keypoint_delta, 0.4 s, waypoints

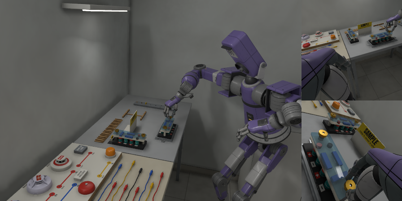R 168 675 1544, -2 100 -1, -93 -2 -36, 16, tips 11 32 123, 24 62 125, 7 63 125, -10 41 57. L 486 520 999, 10 91 41, 97 0 -25, 96, tips 15 12 123, 21 -106 124, 4 -106 125, -13 -107 122. Base. Camera 1582, 2 35 94, 100 -5 0

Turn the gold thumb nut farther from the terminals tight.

R500500500487500493513500507t511525490i497486495m499486494r500501499 L500500500 B500500500
